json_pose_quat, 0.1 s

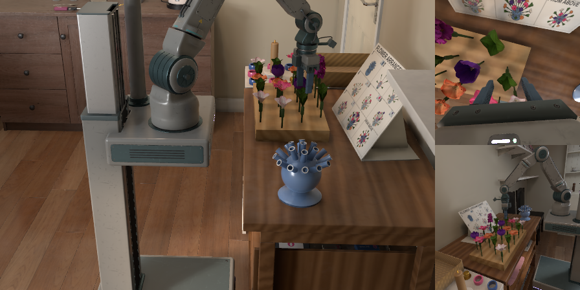R 472 258 181, 0 0 -100, 33 -94 0, 61. Base. Camera 259 -1597 889, -4 89 -45, 100 4 0
{"arm": {"position": [0.472, 0.258, 0.181], "rotation": [0.002, -0.986, -0.169, -0.002], "gripper": 0.061}, "base": [0.000, 0.000, 0.000]}

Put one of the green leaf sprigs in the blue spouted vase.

{"arm": {"position": [0.472, 0.258, 0.155], "rotation": [0.003, -0.986, -0.169, -0.003]}}
